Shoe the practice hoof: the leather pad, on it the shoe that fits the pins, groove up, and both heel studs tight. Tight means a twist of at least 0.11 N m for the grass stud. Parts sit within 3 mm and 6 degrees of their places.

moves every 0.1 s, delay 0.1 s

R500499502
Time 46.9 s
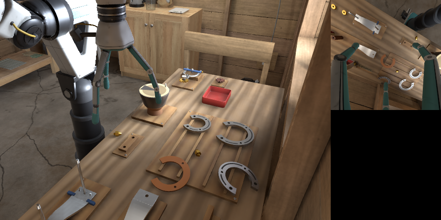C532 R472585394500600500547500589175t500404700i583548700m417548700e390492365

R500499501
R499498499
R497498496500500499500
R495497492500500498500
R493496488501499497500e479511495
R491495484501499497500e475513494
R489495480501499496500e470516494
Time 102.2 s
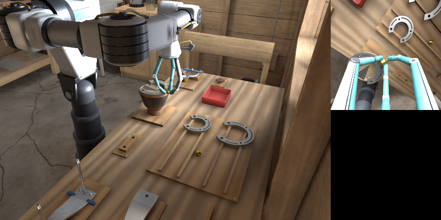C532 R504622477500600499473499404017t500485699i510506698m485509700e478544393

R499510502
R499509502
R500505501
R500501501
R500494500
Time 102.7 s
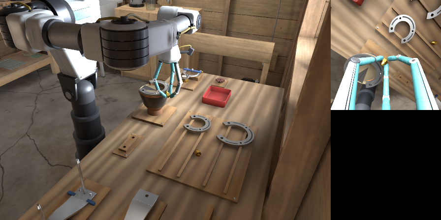C532 R504626477500600500474500404016t500485699i510506698m486509699e478546393

R500488501
R498484502
R496484505
R494488507
R492493509
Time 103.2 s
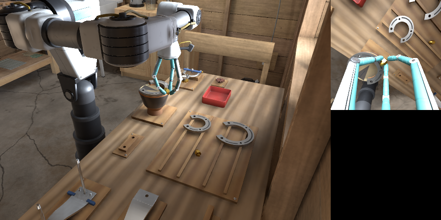C532 R503622477500600500473500404016t500485699i510506698m486509699e478544392

R493499508
R496502506
R499504502
R502503500
R503503498
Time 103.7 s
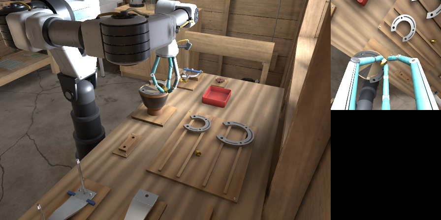C532 R502622479500600500473500404016t500485699i510506698m486509699e478544394

R503503498
R502504499
R501504500
hold
hold
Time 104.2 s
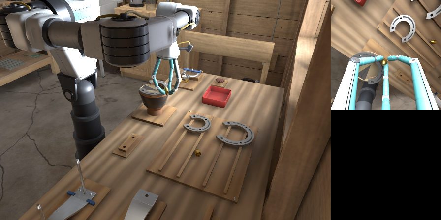C532 R503623478500600500473500404016t500485699i510506698m486509699e478545393

hold
hold
R500497501t500504499i499499500
R500494501500499500500m504494498
R499489501500493500500
R497484502499486500500
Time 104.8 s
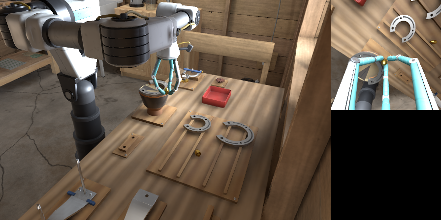C532 R503623478500600500474500404016t500485699i510506697m486508699e478545393

R494481503499471499500
R490480505498458499500
R487483506497446498500
R484485506496439498500e500488502
R481489507496436499500
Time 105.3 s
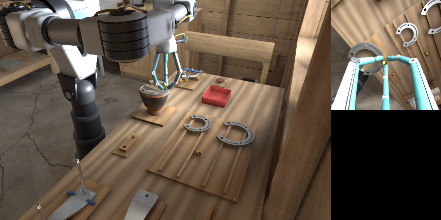C532 R501617478501600499512498401015t500485699i510505697m486508699e478542394

R479492507495434500500
R477494508495433500500
R477495508494433500500
R477496508494433501500
R477498508493433501500
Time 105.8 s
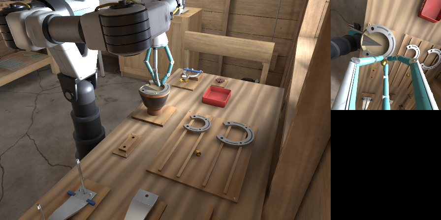C532 R493614480506600496583493445015t500485699i510505697m486508699e479539396

R477499508493433502500
R477501508492433502500e505496509
R477502508492433502500
R478504508491433503500
R478507508491433503500
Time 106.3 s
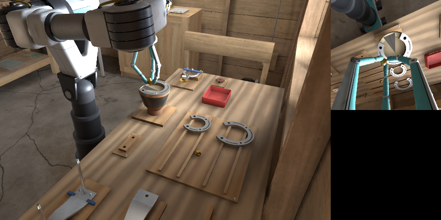C532 R485613483509599493595493531015t500485699i510505697m486508699e481538400

R480509507490434503500
R483510506491439503500
R486511505491445503500
R491511504493459503500
R494509503495472502500
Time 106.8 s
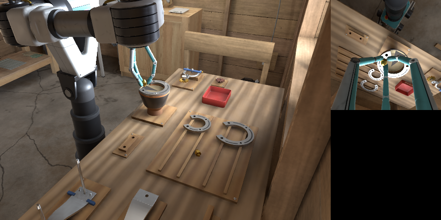C532 R478617485513599491539504592015t500485699i510505697m486508699e483538405

R497505502498484501500
hold
hold
hold
hold
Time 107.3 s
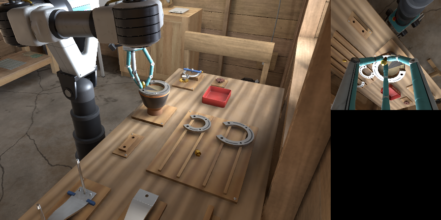C532 R477619485514599490514508599015t500485699i510505697m486508699e484538406

R499501502
R499502502499501501500
R499505502500501502500
R500506502
R500506502
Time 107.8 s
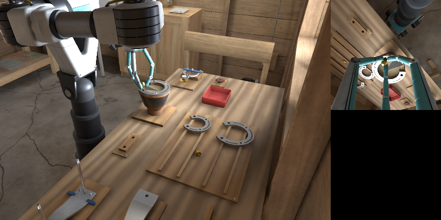C532 R476620485513599490515508599015t500485699i510505697m486508699e484539406

R500505502500500501500
hold
hold
Rm503496499
hold
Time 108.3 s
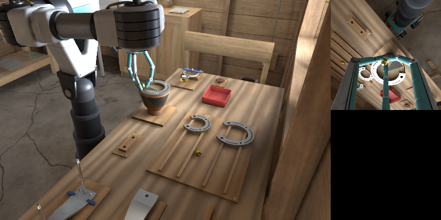C532 R476622485511599490515508599015t500485699i510505698m486508699e484541406

hold
R501499502502523501500
R503499503505546503500t500507498i497499499m506494498
R505499502507566504500i497498499m506493497
R506499501509574503500i497498499
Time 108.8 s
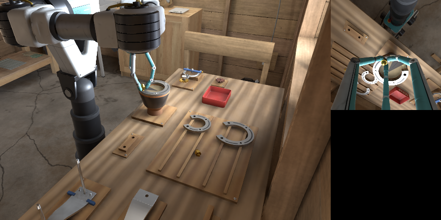C532 R477622485507599491540506592014t500485699i509505697m487509699e484542405

R505499500509576502500
R504499499509577500500
R503499499507578499500
R502499499504578499500
R502499499502578499500t500507498m504492498
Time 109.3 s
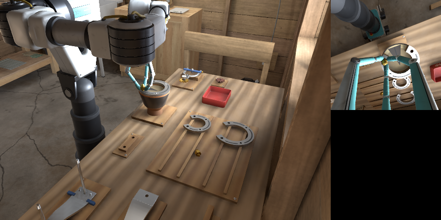C532 R478622485500600499599500515014t500485699i509505697m487509699e481547398

R502499500501578499500
R501499499500578500500
R501500499500579500500e498498497
R500500498500579500500
R500500498500579500500
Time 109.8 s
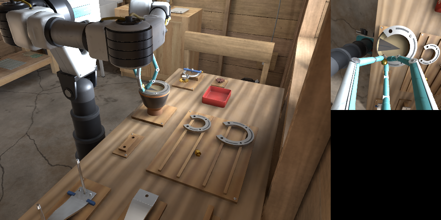C532 R479622485500600500563500423014t500486699i509505697m487509699e480547396

R499499498500578500500
R498499498500578500500
R497499499500578500500
R497500499499578500500
R496500500499579500500
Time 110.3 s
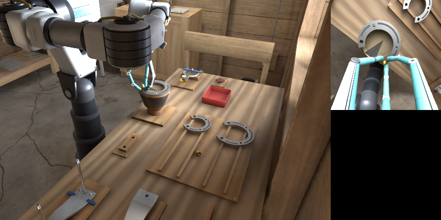C532 R478622483500600500466500406014t500486699i509505697m487509699e479547395

R496499501500579500500t501505499m503493499e498496497
R496499502500579500500t500504499i499499499m502494499e498495497
R496499502500578500500t500505499i498498499m503493499
R496500503500578500500t500507498i497498499m504492498
R497500504500578500500
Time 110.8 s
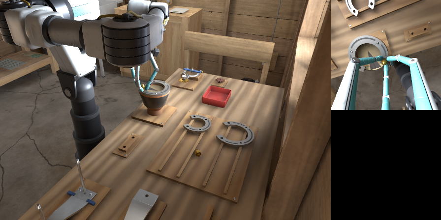C532 R477622483500600501402500482014t500485699i509505697m487509700e479545394

R497500504500578500500m503492498
R498500505500579500500i496498498
R498500505500579500500e501496502
R499500505500575500500t500505499i497498499m503494499
R500500504500557501500t500502500i499500500m501498500
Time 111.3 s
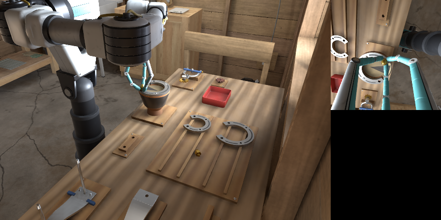C532 R476622484500600501435500576014t500485699i509505697m487509699e479545395

R500499503500536501500t500499500i501500500m499500500
R500500502500518501500i501501500m498501500
Rt500498500i502501500
Rt500498500i502502500m497501500
hold
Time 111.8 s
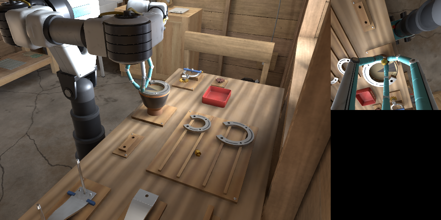C532 R476622485500600501471499596018t500483700i511506697m486510700e480544396

Ri501501500
Rm499500500
R500499501499496500500
R501499501500476500500
R502499500500453500500
R502499500500434500500i503501501
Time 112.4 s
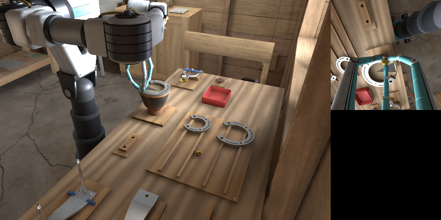C532 R476622484499600501461499592021t500482699i512507697m484511700e480544396

R502499500500425499500t500499500i504502502m500499500
R502499501500421499500
R502499502500420500500i502502501
R502499502500419500500
R501499502500419500500i501501500
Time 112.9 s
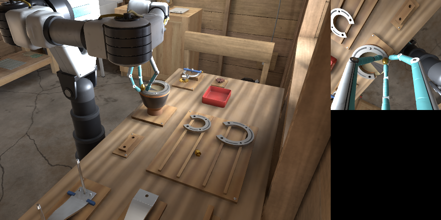C532 R477622484499600500402499518025t500481699i516509699m484510700e479545396

R500499502500419500500
R499499502500419499500
R499499502500419499500
R500499501500419500500
R500499501500419500500
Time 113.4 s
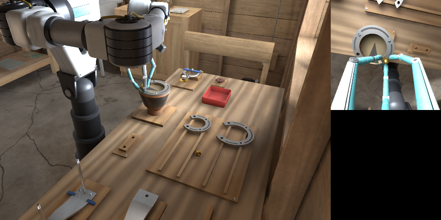C532 R477622484500600500437500422025t500481699i516510699m484510700e480546396

R500499501500419500500
R499499502500419500500
R499499502500419500500
R499499502500419500500e499498498
R500499502500419500500
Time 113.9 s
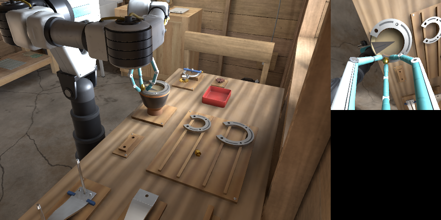C532 R478622484500600500539500408025t500481699i516510699m484510700e480547396

R500499501500419500500
R500499501500419500500
R499499501500419500500
R499499501500419500500
R499499501500419500500
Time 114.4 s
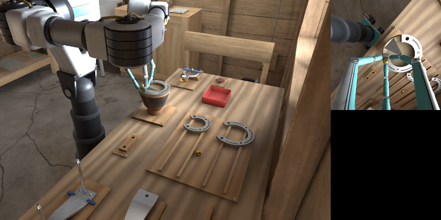C532 R478622484500600500600500490025t500481699i516510699m484510700e480547396

R500499502500419500500
R500499502500419500500
R500499502500421500500t500503500i498499500m502498500
R499499501500435500500t500505500i496498500m504497500
R499499501500452500500t500505500m504497500
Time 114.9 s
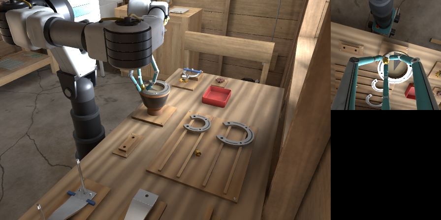C532 R478622484500600501557499582023t500482699i516509699m485509700e479547396

R499499501500471500500t500501500i496498500m505497500
Rt500504499i496497499m505498498
Rt500512496i486491494m515492494
Rt500520492i477486489m524487488
Rt500521491i474484487m527485487
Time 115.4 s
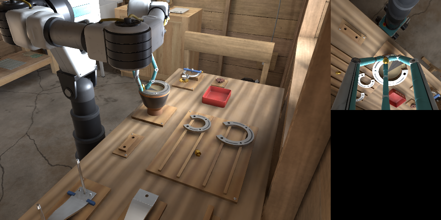C532 R478622484500600501527499596015t500486699i512507699m488507699e479548395

Rt500513495i482489492m519489492
hold
hold
R500498502
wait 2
R499498502499525500500
R499498502499550500500
R499498502499571500500
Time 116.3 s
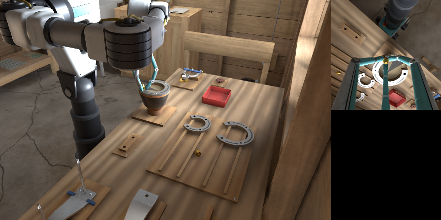C532 R478622484500600501530499595014t500487698i511507699m488506699e479548396

R499498502500580499500
R499499502500583499500e499496497
R499499502500584499500t500514495i481489492m520490492
R500499502500585500500t500517494i478488490m523488490
R500499502500585500500t500519493i476486488m525486488
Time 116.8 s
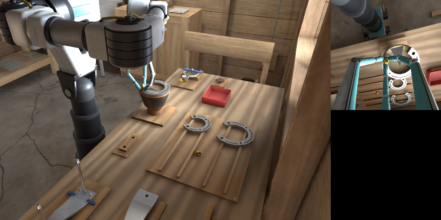C532 R478622484501600500597499526013t500487698i511507699m488506699e480547396

R500499501500585500500i475485488m527485488
R500499501500584500500
R500499501500584500500t500519493m527486488e499497498
R500498502500585500500
R500498502500585499500
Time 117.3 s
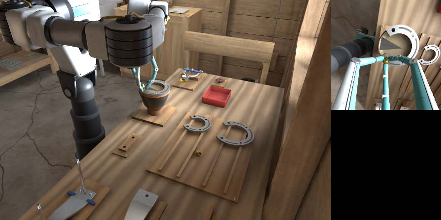C532 R478622484500600500566500424013t500487698i511507698m488506699e480547396

R500498502500585499500
R499499501500585499500
R499499501500585500500
R499499501500585500500
R500499501500584500500
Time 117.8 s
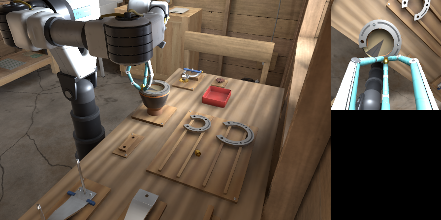C532 R478622484500600500460500408013t500487698i511507698m488506699e480545396

R499499502500584500500
R499499502500584500500
R499499502500585500500
R500499501500585500500
R499498501500585500500
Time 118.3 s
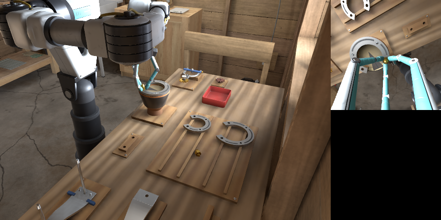C532 R478622484500600500400500496013t500487698i511507698m489506699e480544396

R499498501500585500500
R499499502500585500500
R500499502500581500500t500515495i481489492m520490492
R500499502500562500500t500505499i494496498m507496498
R500499502500539500500t500499500i501500500m499500500
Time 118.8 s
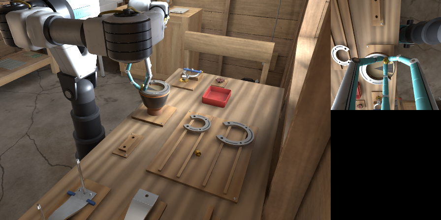C532 R478622484500600501453499588013t500487698i511507698m488506699e479543396

Rt500499500i501501500m499501500
Rt500499499i501501499m499501499
Rt500498499i501501499m498501499
hold
R499499501t500499500i500501500m499500500
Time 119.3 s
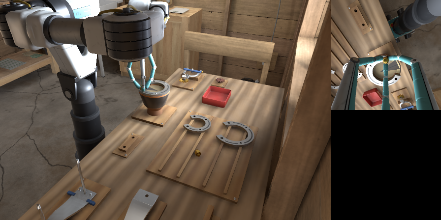C532 R478622484500600501485499599019t500484698i514509698m486508699e479543396

Rm499501500
R499499501500496500500t500499501i501501501m498501501
R499499501500476500500i502500501
R500499502499452500500t500498501m499501501
R500499502499433500500
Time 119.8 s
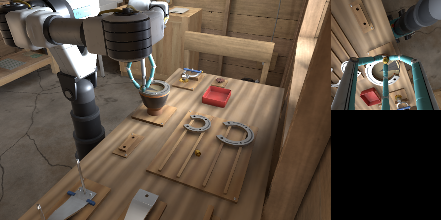C532 R477622484500600501474499597024t500482699i516510699m484509699e479543396

R500499502499423500500i501500500
R500499501500419500500
R499499501500418500500
R499499501500417500500
R499499501500417500500
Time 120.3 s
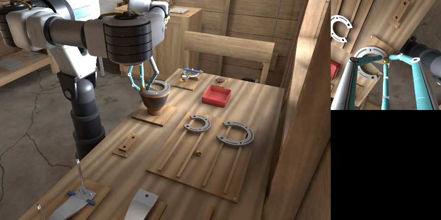C532 R478622484500600500404499529025t500481699i517509699m483509700e480545396

R499499502500417500500
R500499502500417500500
R500500501500417500500
R500500501500417500500
R499499501500417500500
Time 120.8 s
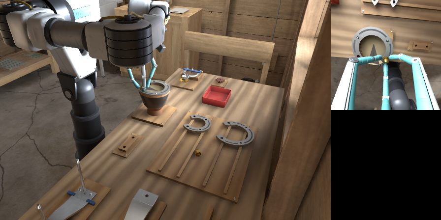C532 R478622484499600500431500428025t500481699i517509699m483509700e480547396

R499499502500417500500
R499499502500417500500e499498498
R499499502500417500500
R500499501500417500500
R500500501500417500500
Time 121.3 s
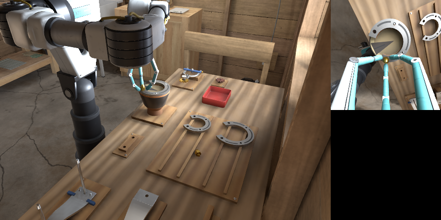C532 R477622484500600500533500406025t500481699i517509699m483509700e480547396

R500500501500417500500
R500499501500417500500
R499499502500417500500
R499499502500417500500
R499499501500417500500
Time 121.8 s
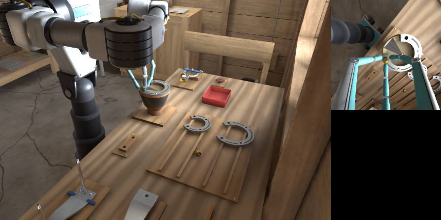C532 R478622484500600500599500487025t500481699i517509699m483509700e480547396

R500499501500417500500
R500499501500417500500
R500499501500420500500t500502500i498499500m503498500
R500499502500434500500t500505500i496498500m505497500
R499499502500452500500
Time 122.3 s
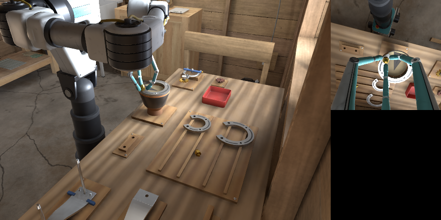C532 R478621484500600501558499581023t500482699i516509699m485508700e479548396

R499499502499471500500t500505500i496498500m504498500
Rt500501500i499500500m502499499
Rt500508497i490494496m513494495
Rt500516493i481488491m523488490
Rt500522491i474484488m529485486
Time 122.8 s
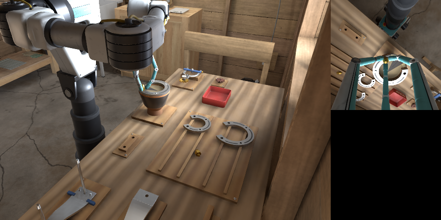C532 R478621484500600500528500596014t500486699i512507699m488506699e480548396

Ri475485488
R499499501500504500500t500513496i483490493m519489492
R499499501500525500500
R499499501500549500500
R499499502500569500500
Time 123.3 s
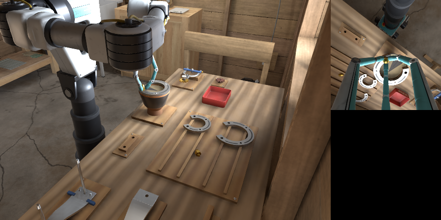C532 R478622484500600500538500592013t500487699i512506699m489507699e480548396

R499499502500579500500
R499499502500583500500
R499499502500584500500t500516494i480490491m521486490
R499499502500584500500t500518493i477488490m524485488
R500499502500584499500t500520492i474487488m526483487
